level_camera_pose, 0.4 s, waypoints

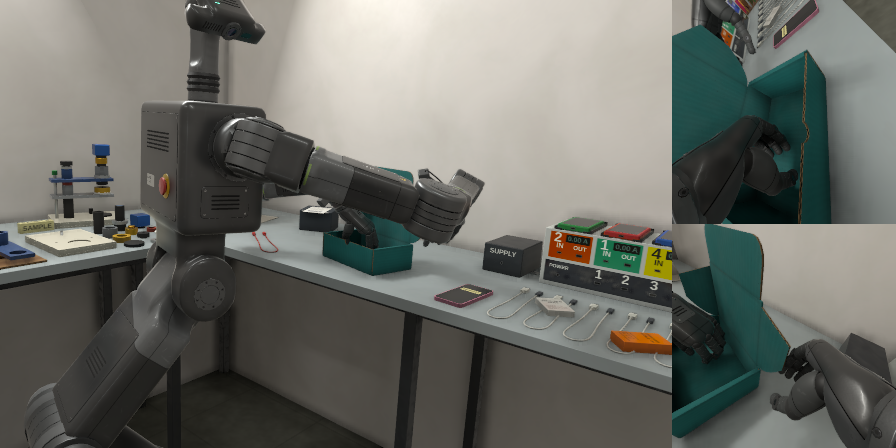R 262 296 1363, -36 90 26, 37 -11 92, 31, tips 15 23 124, 21 69 125, 4 70 125, -13 70 121, -27 72 109. L 80 375 1474, -4 99 17, -94 -9 33, 30, tips 15 -23 125, 21 -67 125, 3 -70 125, -13 -70 122, -27 -72 109. Base. Camera 395, 1 19 98, 100 -5 0
R566574591464590526537489592031t500500500i500500500m500500500r500500500l500500500 L520594618496599517406491533030t500500500i500500500m500500500r500500500l500500500 B500500500

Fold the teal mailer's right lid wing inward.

R555574588477593527549487586032t500500501 L519599618493598517406487532046i503469501r500501500
